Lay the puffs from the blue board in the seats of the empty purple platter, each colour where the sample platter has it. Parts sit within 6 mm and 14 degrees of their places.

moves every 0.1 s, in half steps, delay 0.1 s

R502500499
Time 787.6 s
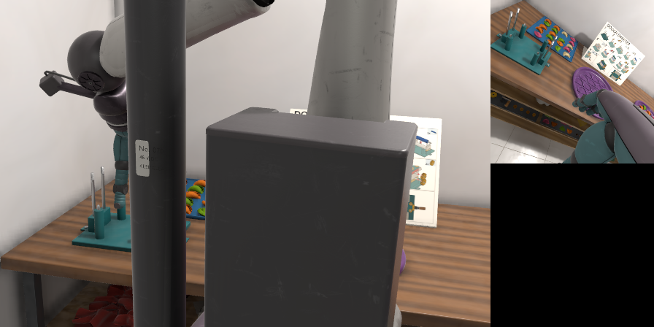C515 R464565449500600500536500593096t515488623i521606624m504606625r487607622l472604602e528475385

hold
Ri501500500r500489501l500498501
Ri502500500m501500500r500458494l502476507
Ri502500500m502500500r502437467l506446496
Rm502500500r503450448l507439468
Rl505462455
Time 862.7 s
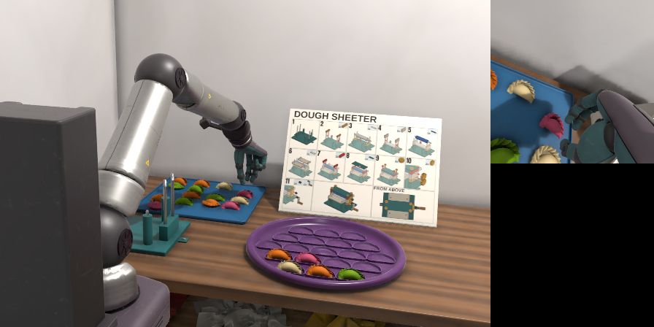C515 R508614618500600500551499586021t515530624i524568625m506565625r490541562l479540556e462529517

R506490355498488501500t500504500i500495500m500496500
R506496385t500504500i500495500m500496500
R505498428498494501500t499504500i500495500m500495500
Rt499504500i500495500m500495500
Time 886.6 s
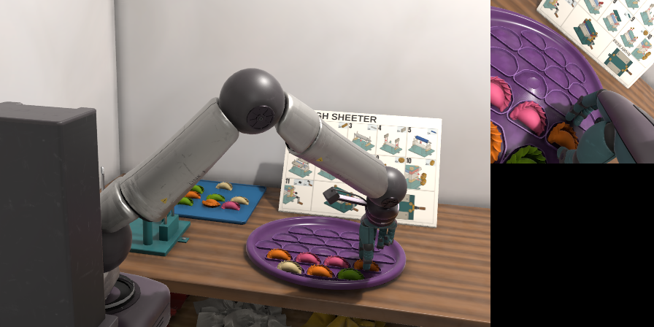C515 R573626518500600500521500598041t515519624i524574626m506575626r490540566l478540559e506530452

R491446510
R479430523500498500500
R454428549500496500500
R430438575500492500500
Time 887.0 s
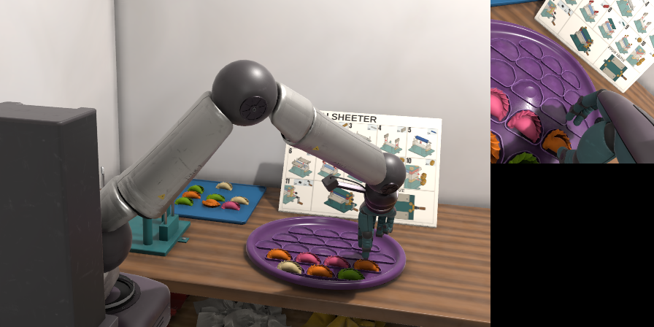C515 R572619520500600500520500598041t515519624i524574626m506575626r490540566l479539559e503527453

R410456597500490500500
R402474609500490500500
R397488613500490500500
R395494615500490500500
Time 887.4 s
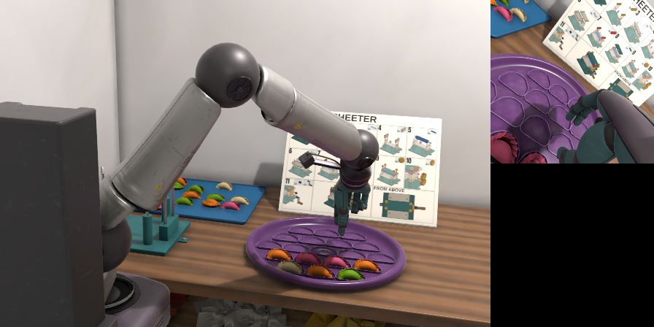C515 R559612535500600500515500599041t515519624i524574626m506575626r490540566l479539559e496521458

R394496616500490500500
R394498616500490500500
R393498614500490500500
R395498613500490500500
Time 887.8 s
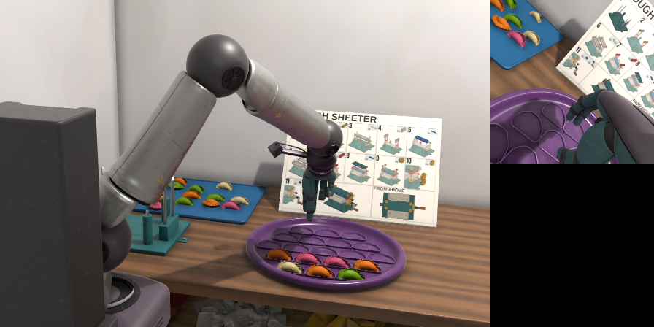C515 R543612553500600500510500599041t515519624i524574626m506575626r490540566l479539559e492518466

R395498613502488499500
R395498613502488499500
R395498613502490499500
R395498613500490500500
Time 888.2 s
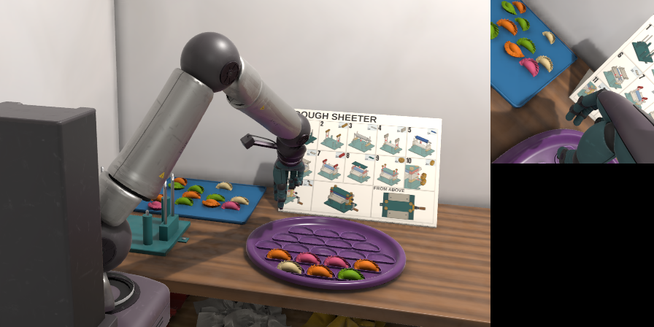C515 R527612571500600500504500600041t515519624i524574626m506575626r490540566l479539559e489518476

R395498613500490500500
R397498613500490500500
R395498613500490500500
R397498613502490499500
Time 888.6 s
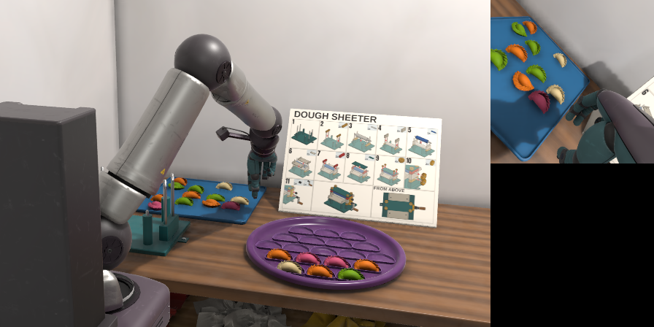C515 R511612589500600499499501600041t515519624i524574626m506575626r490540566l479539559e485520487

R395502613502490499500
R399506612502490499500
R406516603502490499500
R417526588500492500500
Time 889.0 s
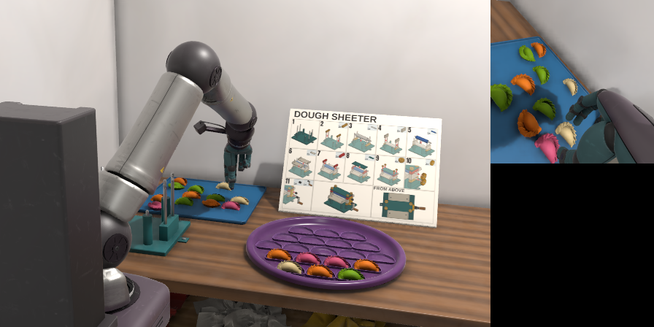C515 R495612607500600500493500600041t515519624i524574626m506575626r490540566l479539559e480523500

R440536563
R461538540
R480528520
R492516507
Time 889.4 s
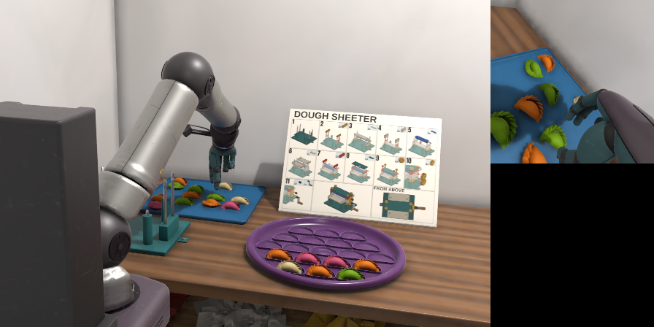C515 R486618617500600499490501600041t515519624i524574626m506575626r490540566l479539559e476529510

hold
hold
hold
hold
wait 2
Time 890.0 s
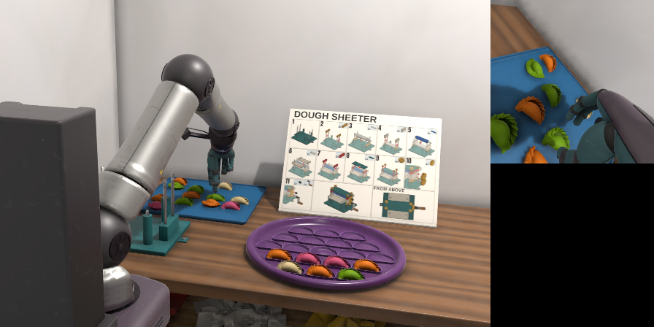C515 R485619618500600499490501600041t515519624i524574626m506575626r490540566l479539559e476530512

R502498499
R504498499
hold
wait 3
R499520498
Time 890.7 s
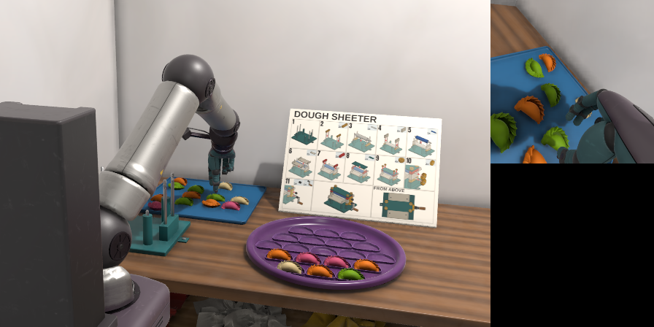C515 R486619618500600499490501600041t515519624i524574626m506575626r490540566l479539559e476531512

R500540496502498499500
R500548496
R500540496
R499522498
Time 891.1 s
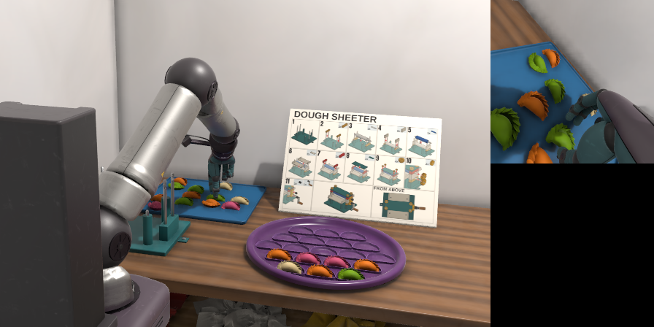C515 R486625618500600500490500599041t515519624i524574626m506575626r490540566l479539559e478532513

R499510498
hold
hold
hold
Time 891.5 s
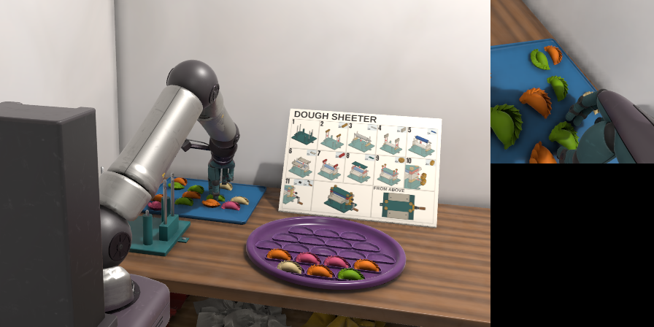C515 R486627618500600500489500599041t515519624i524574626m506575626r490540566l479539559e478533513

Rt500505500i500494500m500494500
hold
Rt500505500i500494500m500494500
Rt500504500i500494500m500494500
Rt500499500i500499500m500494500
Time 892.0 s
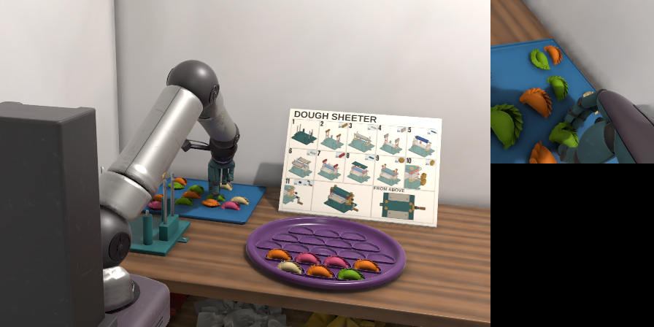C515 R486627618500600500489500599031t515523625i524569626m506568626r490540566l479539559e478533513

Rm500494499
Rt501506499i499496499m500498499
Rt501508499i500495499r500501498l500500498
R499496498m500500499r500500497
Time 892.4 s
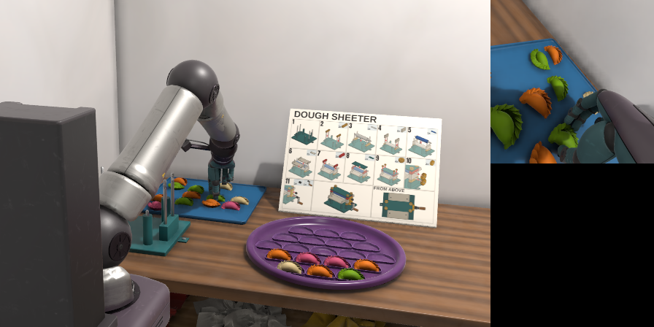C515 R486627618500600500489500599029t515522625i524567626m506565626r490540566l479539559e478533513

R499484498r500500497l500500497
R501468497r500500497
R505446490500502500500r500501498l500501498
R512430474500504500500
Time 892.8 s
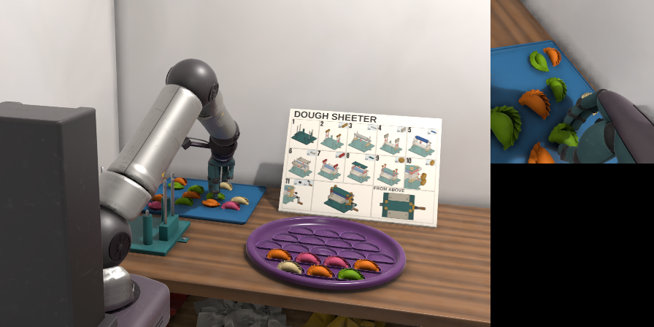C515 R486624618500600500489500599027t515524625i524567626m506566625r490540562l478539556e478533513

R527426441500508500500
R545434409500512500500
R556454381501516502500
R564474368499516503500
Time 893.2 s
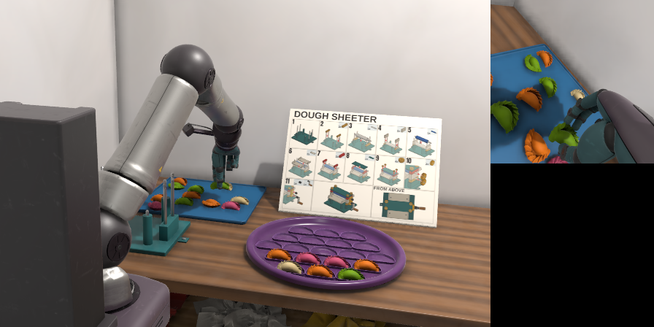C515 R490614609500600500494500600027t515524625i524566626m506566625r490541561l478540555e477525505

R566488361498516501500
R566496361498516501500
R566498361500516500500
R566500361500516500500
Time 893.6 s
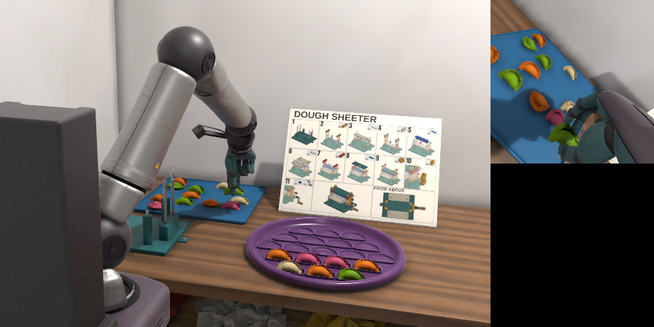C515 R500612588500600500503500600026t515525625i524566626m506565625r490541561l478540555e477517489

R567500358500516500500
R567500358498516501500
R567504358498516501500
R565510363498516501500
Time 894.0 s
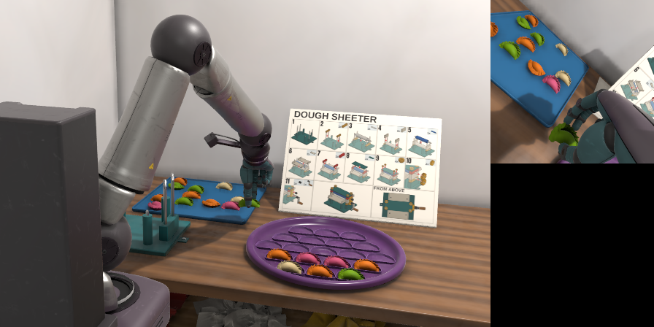C515 R511612566500600500512500599026t515525625i524566626m506565625r490541561l478540555e477512475

R559524376500514500500
R549534395500512500500
R536544423
R523546451498506501500
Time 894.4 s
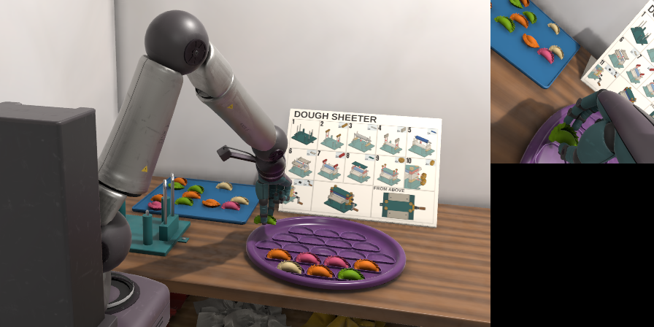C515 R520615547500600501519500598026t515525625i524566626m506565625r490541561l478540555e477510464

R510534475
hold
hold
hold
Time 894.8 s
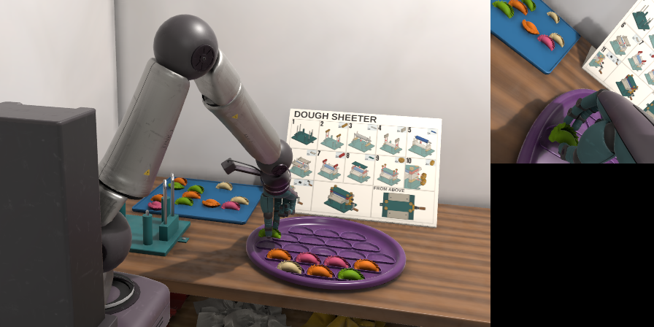C515 R522620543499600500521500598026t515525625i524566626m506565625r490541561l478540555e480511461

hold
R498514501
R496528501501502497500
R496536501
R498532501
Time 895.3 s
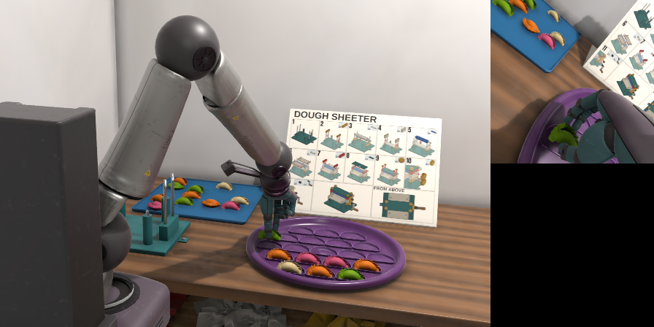C515 R522622543500600500521500598026t515525625i524566626m506565625r490541561l478540555e481512462

R500520500
R499510498500500500500
hold
hold
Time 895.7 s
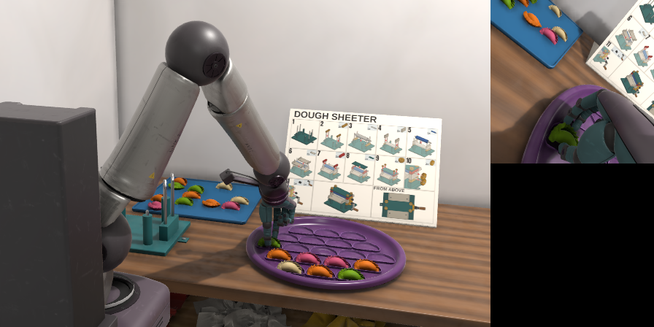C515 R522626543500600500522500598026t515525625i524566626m506565625r490541561l478540555e485514462

hold
Rt500503499i499497499r500500499
Rt500501500i500499500r500500499
Rt500499500i500501500m500501500r500500501
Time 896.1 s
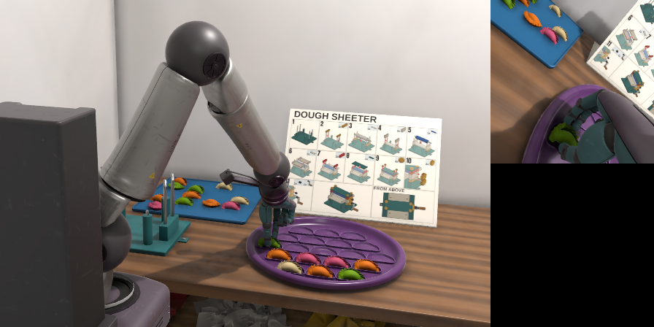C515 R521626543500600500522500598026t515525624i524566626m506565625r490541561l478540555e485514462

Rt500497500i500504500m500504500r500500501
Rt500495500i500506500m500506500
Rt500494500i500508500m500508500r500500502l500500502
Rt500497500i500505500
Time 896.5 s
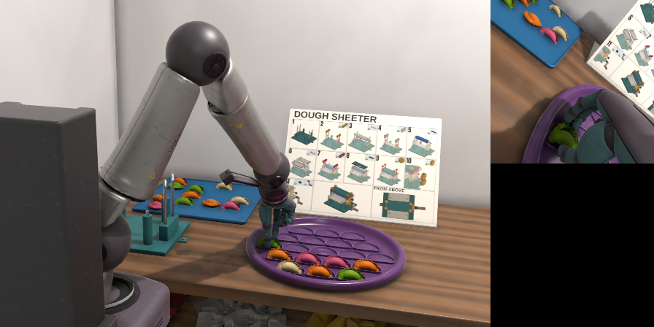C515 R521627543500600500522500598035t514521624i524571626m506570625r490541562l478540555e485514462

Rr500500502
R500496500r500500502l500500502
R500486500r500500502
R498470501t501500500
R493448509r500500501l501499501
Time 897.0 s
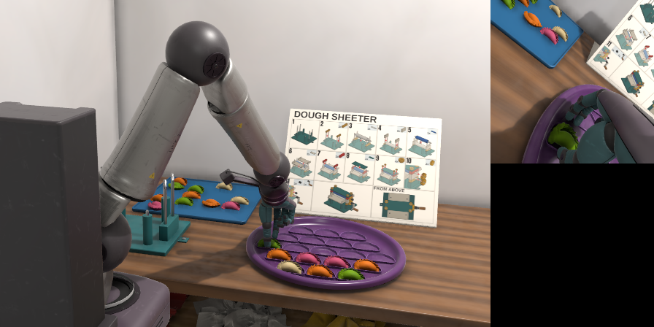C515 R521626543500600500522500598041t514519624i524575626m506575625r490541565l478540558e484513462

R483432523
R464430554500502500500
R446438584
R429458609500504500500
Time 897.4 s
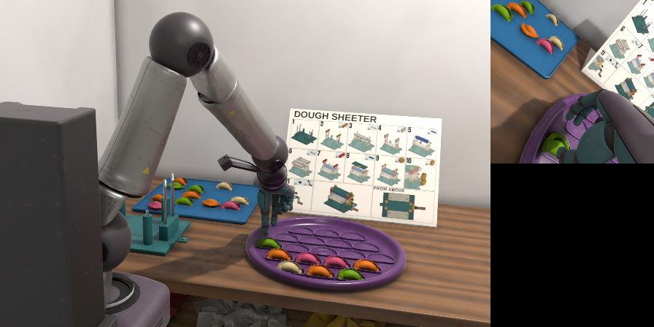C515 R520618547500600500522500598041t515519624i524575626m506575625r490541566l479539559e477510463

R421474621500504500500
R419486626
R417494627502504499500
R417496629502504499500
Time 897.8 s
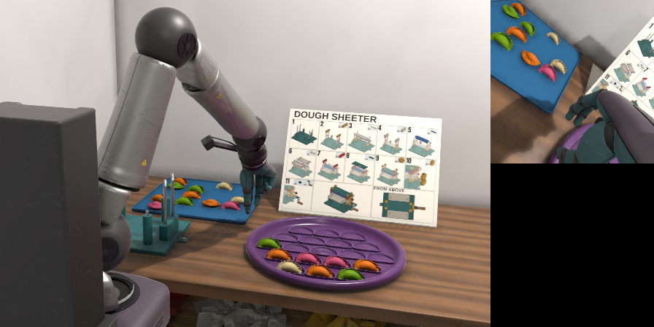C515 R509612564500600499524501597041t515519624i524575626m506575625r490541566l479539559e471509474

R415498629502506499500
R415502627
R416506625500504500500
R423516614500504500500
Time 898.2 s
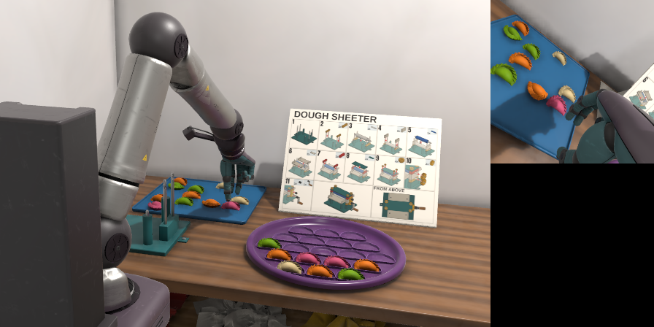C515 R496612584500600500526500596041t515519624i524575626m506575625r490541566l479539559e465512488

R434526599
R452534571
R470538545502502499500
R485528523
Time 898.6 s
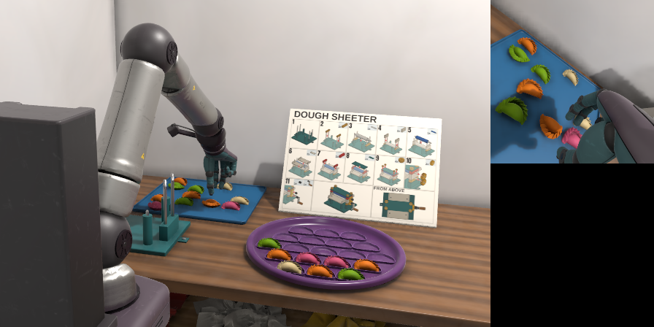C515 R485616601500600499528501596041t515519624i524575626m506575625r490541566l479539559e459517502

hold
hold
R499502498
hold
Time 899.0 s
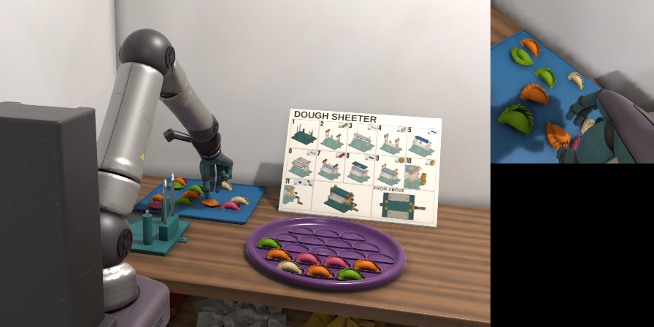C515 R483619604500600500528500596041t515519624i524575626m506575625r490541566l479539559e458519506

hold
hold
hold
R501518497
R503536497
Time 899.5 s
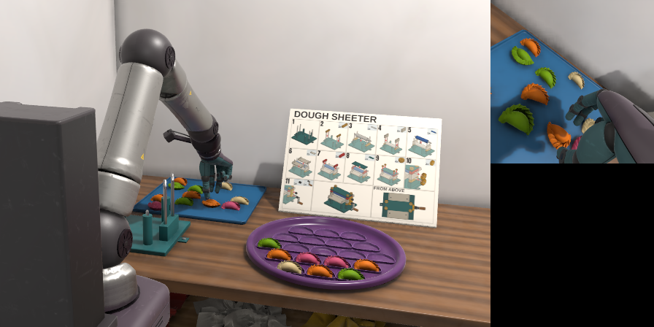C515 R483620604500600500528500596041t515519624i524575626m506575625r490541566l479539559e458519506

R503546497
R503538497
R501522497
hold
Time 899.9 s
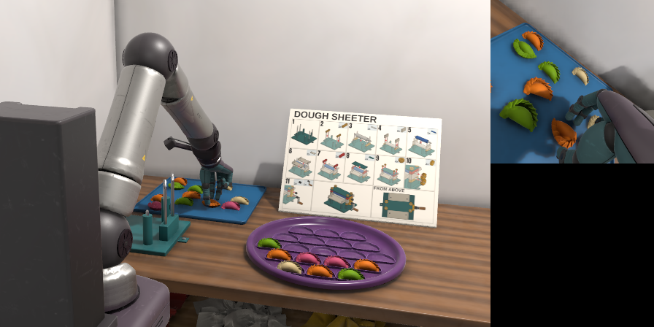C515 R484625604500600500528500596041t515519624i524575626m506575625r490541566l479539559e459521508

hold
hold
Rt500505500i499494500m500495500
hold
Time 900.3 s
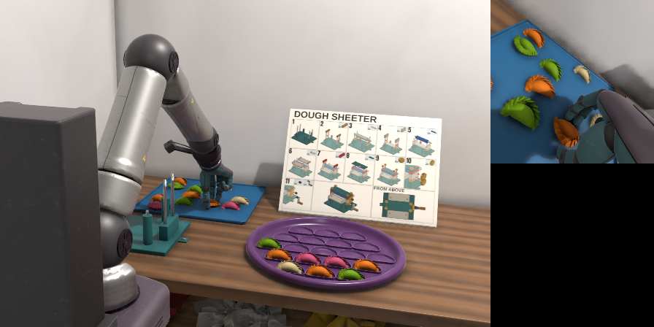C515 R484627604500600500528500596041t515519624i524575626m506574625r490541566l479539559e459521509

Rt500505500i500494500m500495500
Rt500501500i500494500m500495500
Rt500501500i500498500m500499500
Rt500505499i500498499m500499499r500500499l500500499
